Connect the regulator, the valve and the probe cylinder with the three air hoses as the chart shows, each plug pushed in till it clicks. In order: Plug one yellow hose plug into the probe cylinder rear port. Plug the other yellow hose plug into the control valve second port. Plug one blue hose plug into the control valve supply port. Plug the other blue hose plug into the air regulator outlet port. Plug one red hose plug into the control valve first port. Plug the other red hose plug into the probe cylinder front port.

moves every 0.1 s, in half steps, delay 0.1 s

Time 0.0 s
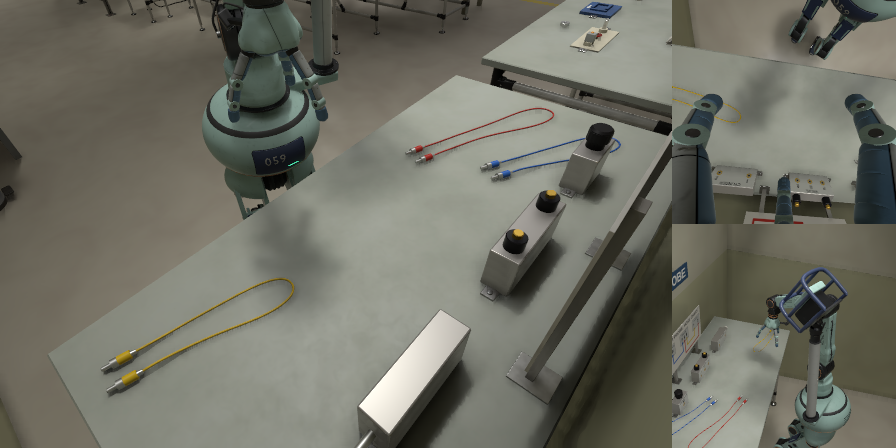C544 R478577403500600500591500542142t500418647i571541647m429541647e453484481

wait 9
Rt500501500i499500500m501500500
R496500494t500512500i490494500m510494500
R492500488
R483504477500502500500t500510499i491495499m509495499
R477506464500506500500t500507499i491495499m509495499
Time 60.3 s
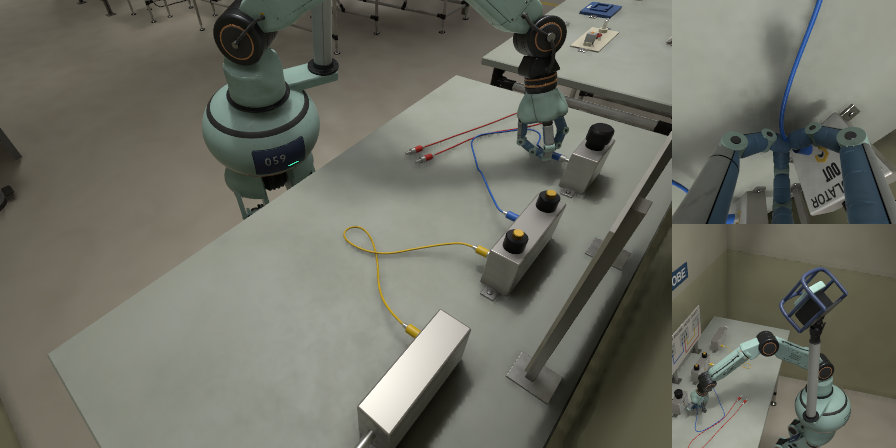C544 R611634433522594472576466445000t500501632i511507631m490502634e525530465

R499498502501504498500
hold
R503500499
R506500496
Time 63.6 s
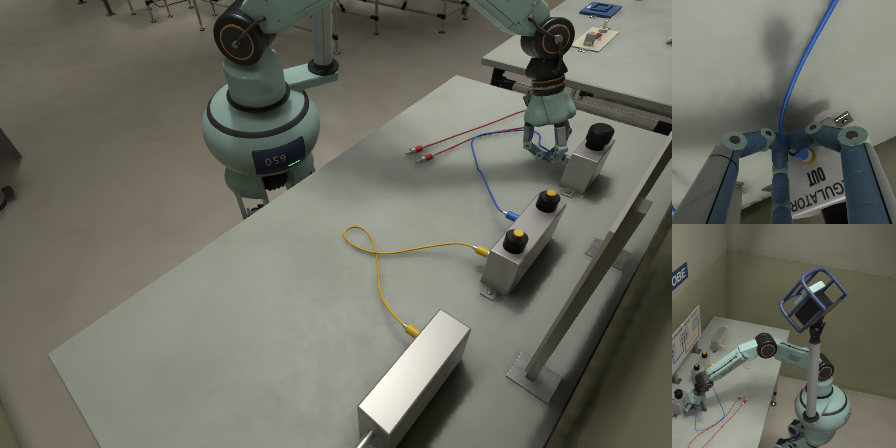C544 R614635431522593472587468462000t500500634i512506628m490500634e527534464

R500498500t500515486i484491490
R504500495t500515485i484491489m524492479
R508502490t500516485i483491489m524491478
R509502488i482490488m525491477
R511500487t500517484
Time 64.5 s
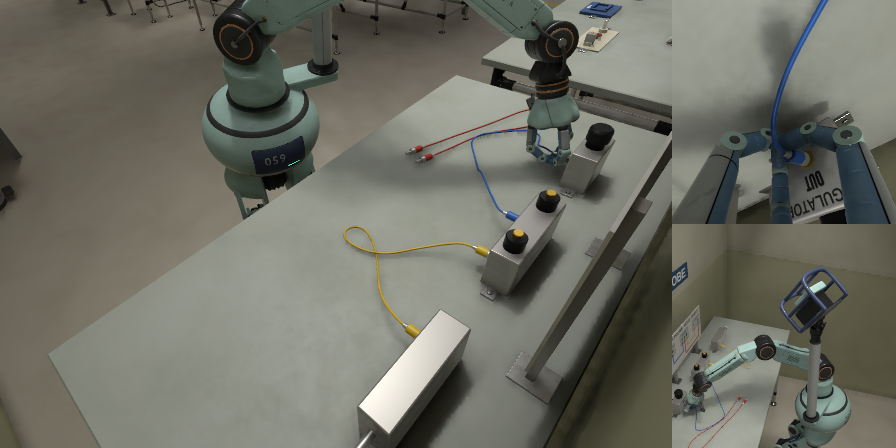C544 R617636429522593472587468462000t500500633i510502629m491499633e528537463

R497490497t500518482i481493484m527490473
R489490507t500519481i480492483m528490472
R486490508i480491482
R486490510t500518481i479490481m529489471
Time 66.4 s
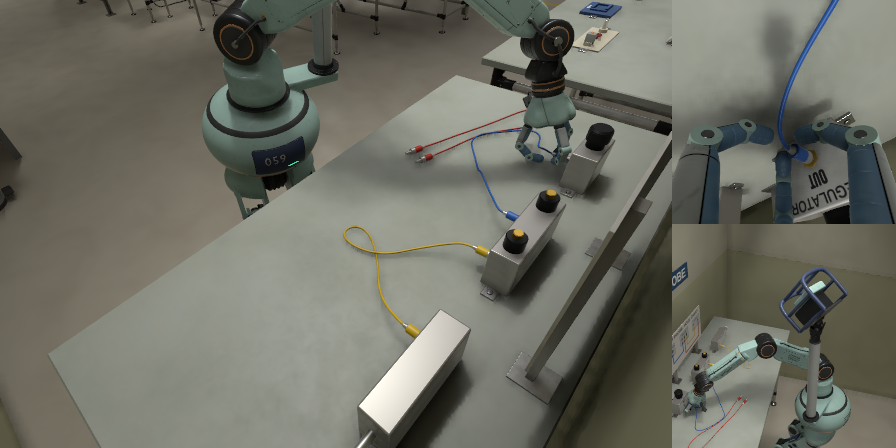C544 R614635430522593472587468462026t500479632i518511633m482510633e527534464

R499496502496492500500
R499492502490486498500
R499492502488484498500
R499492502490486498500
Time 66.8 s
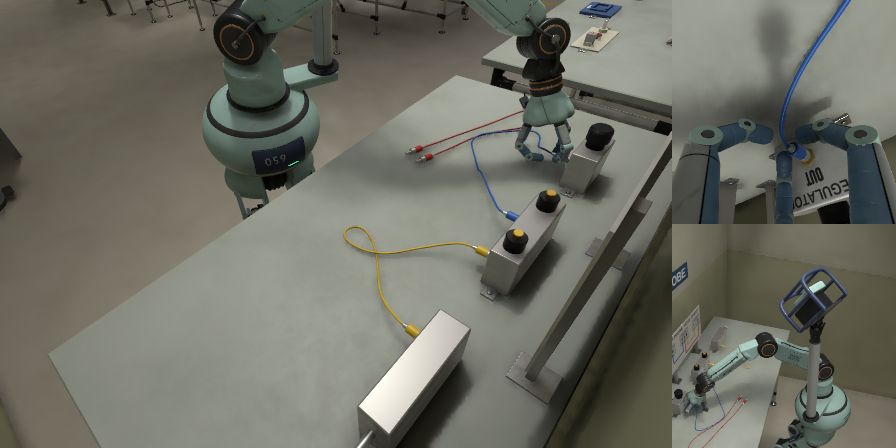C544 R615634430526591469589465472026t500479632i518511633m482511632e526532464

R497496501494492500500
hold
hold
Rt500506500i495497500m504497500
hold
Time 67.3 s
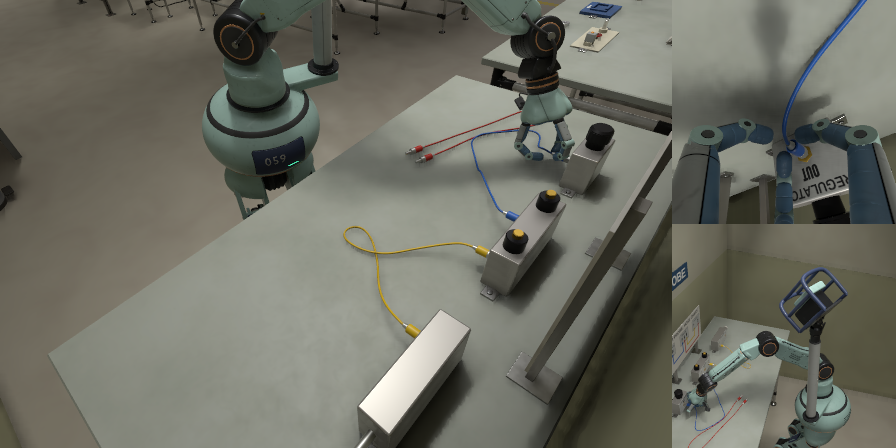C544 R614634431527590467590464476026t500479632i518511633m482511632e525531465

Rm504497500
Rt500504500i495497499m504498500
Rt500504500i495497500m505498500
Ri498499500m501500500
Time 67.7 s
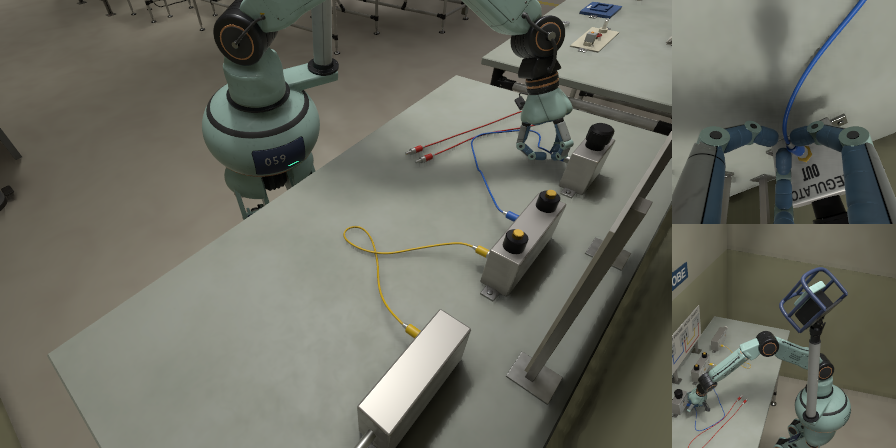C544 R614634430527590467590464476014t500486633i513507633m486507633e525531465

Rt500504500i500500499m500501499
Rt500504500
Rt500504500
Rt500505500
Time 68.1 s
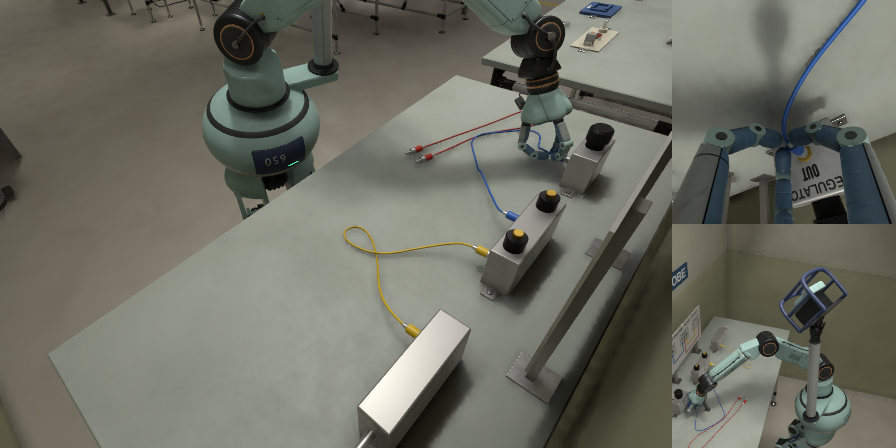C544 R614634430527590467590464476011t500491633i513507633m486507633e525531465

Rt500505500
Rt500505500
Rt500505500
Rt500504496i494496496m506497496
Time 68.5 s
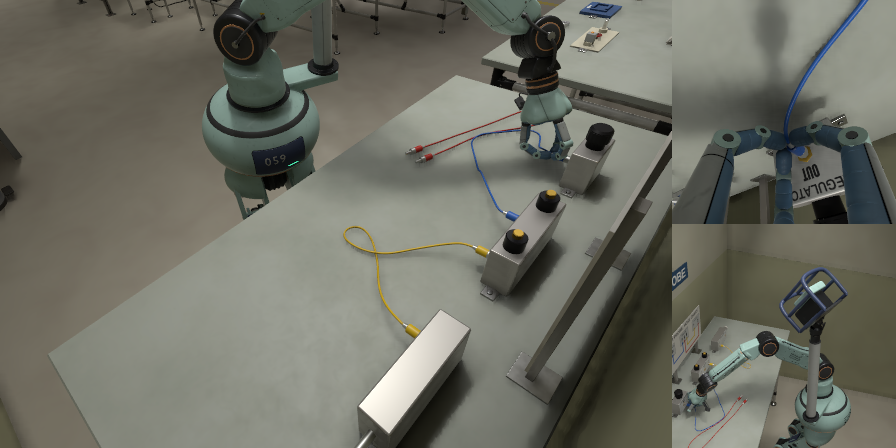C544 R614634431527590467590464476008t500495633i513508633m486508633e525531465

Rt500512489i483490486m517490487
Rt500519482i474485475m525486477
Rm522489480
Rt500519482i475485474m523488478
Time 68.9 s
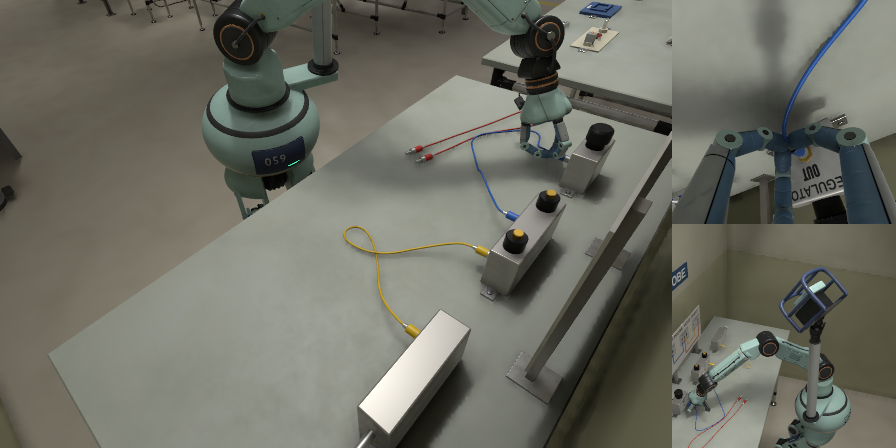C544 R614634431527590467590464476001t500497631i510507631m491504629e525531465

Rt500518484i476485476
hold
Ri476485475m522489477
R505500498t500519484
R508502496
R511506493
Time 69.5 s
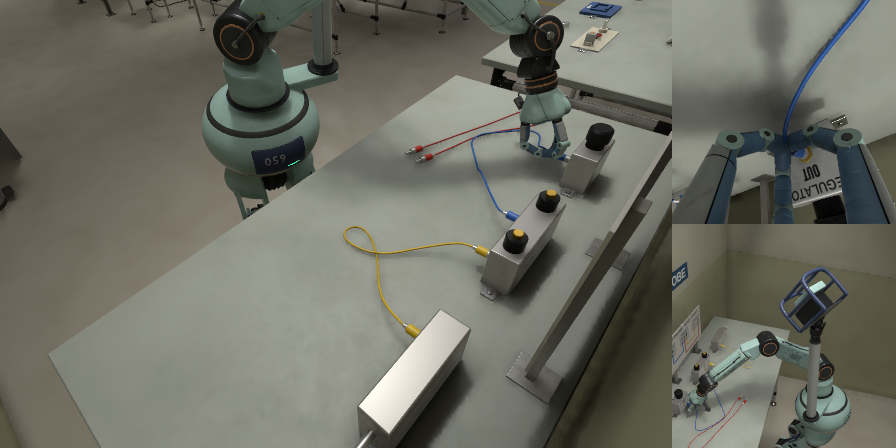C544 R614634431527590467590464476000t500499630i508506631m492503630e525530465

R514506490t500519483m523488476
R518504487
R518502485t500518485i476485476m521490477
R516502485t500517486i477485477m520492479
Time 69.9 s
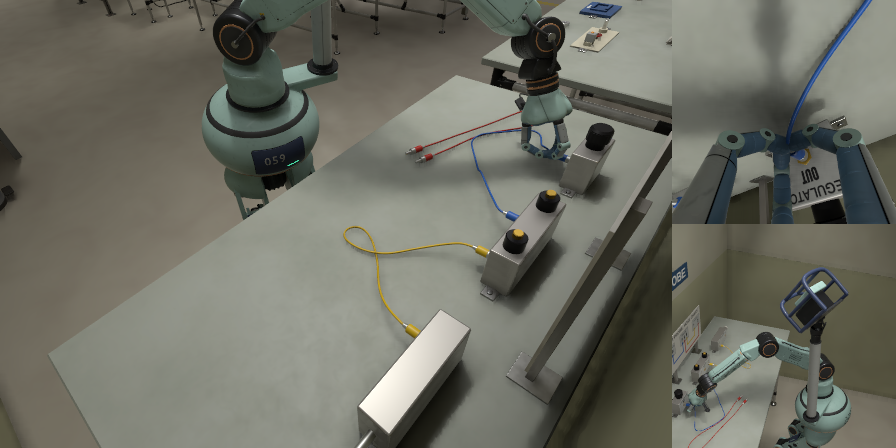C544 R615634431527590467590464476000t500500629i508506630m494500629e526532465

R516498487t500518486m521492478
Rt500518485i476485476m522493477
R510500491t500519485
R503500497
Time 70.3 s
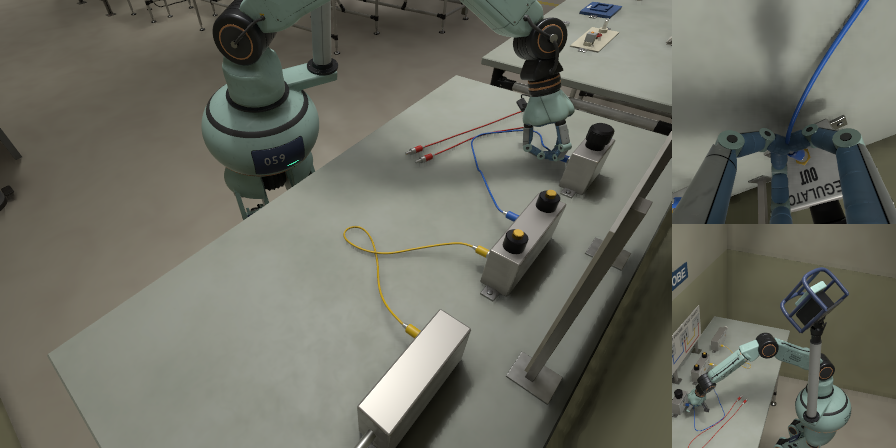C544 R615634430527590467590464476000t500499629i508506630m492498630e526533465

R500500500
R497500503i476484475m524493476
hold
Rt500518484i476483474
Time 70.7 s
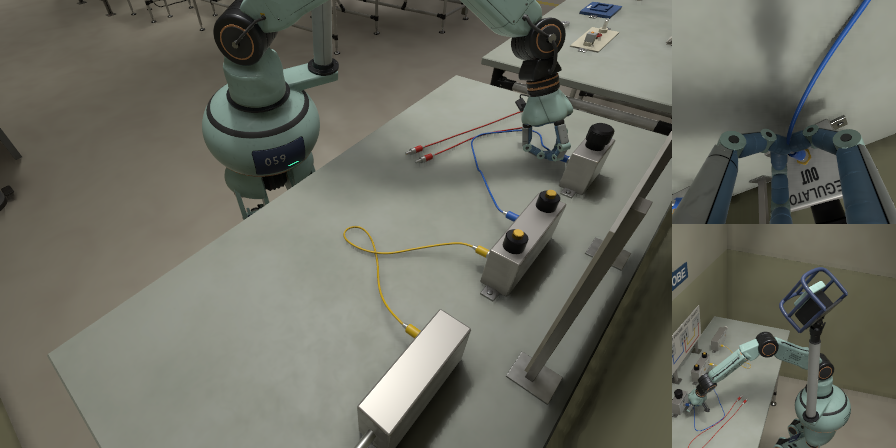C544 R615634430527590467590464476000t500501629i507508631m491499630e526531465

Rt500515487i479484479m522493480
Rt500512491i482486485m518495486
Rt500510492i485488487m515495488
R499500502t500504496i489491491m510497492
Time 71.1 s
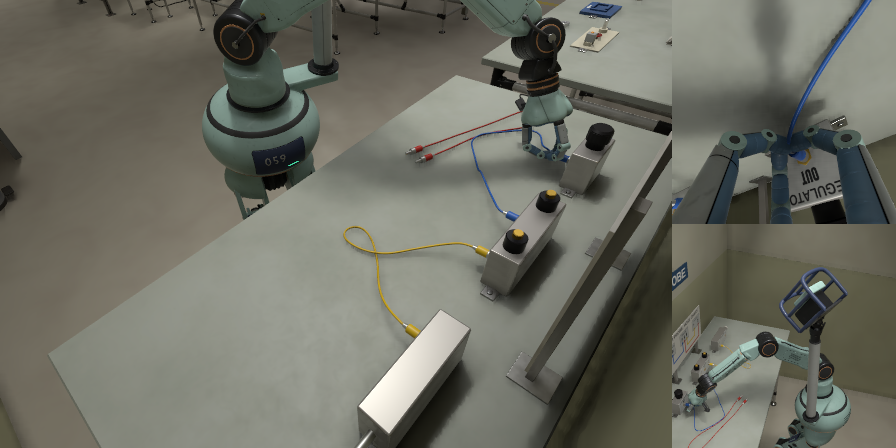C544 R615634431527590467590464476000t500501630i508508631m491500631e526531465

Rt500492500i499496497m501503498
Rt500483503i506500501m495506501
Rt500482503i507502501m495507502
Rt500484502i506502501
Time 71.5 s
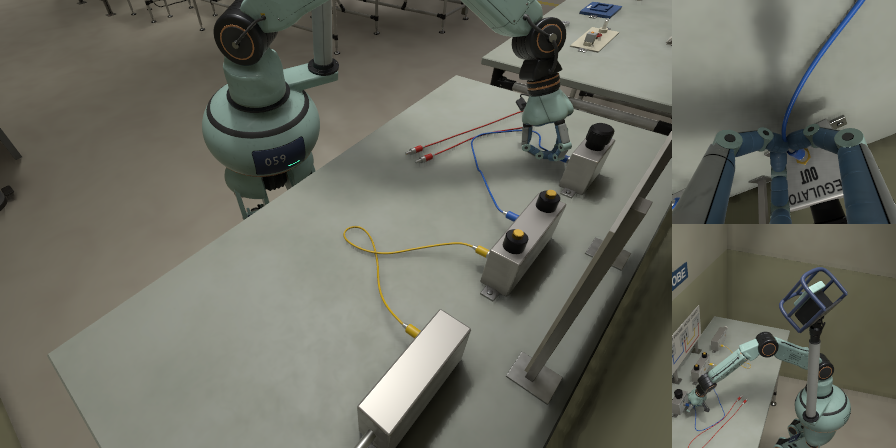C544 R615635430527591467590464476008t500490632i511508632m487503631e526532465

Rt500495500m499504501
Rt500500499i501500500
Rt500500499i502501500m498503500
R499498502t500499500m497504500
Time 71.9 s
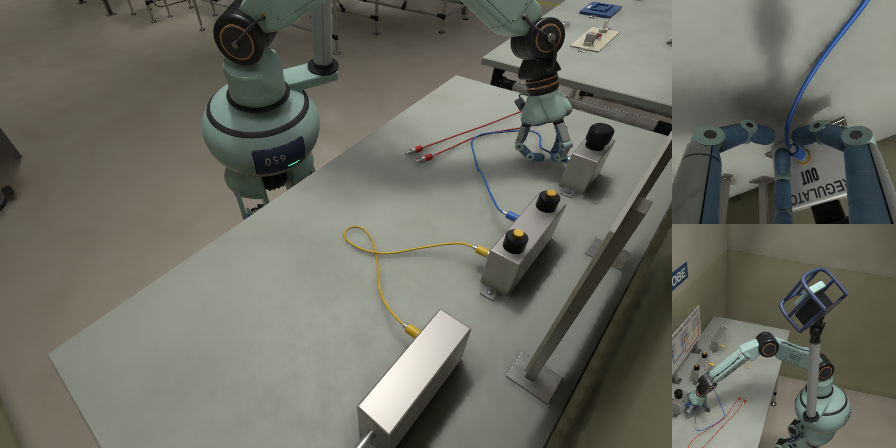C544 R615634431527590467590464476019t500482633i516509633m485507632e526531465

R497496503t500496500i504502500m494506500
R493492506
R490484509t500497500m497502500
R485478511i501501500m499500500
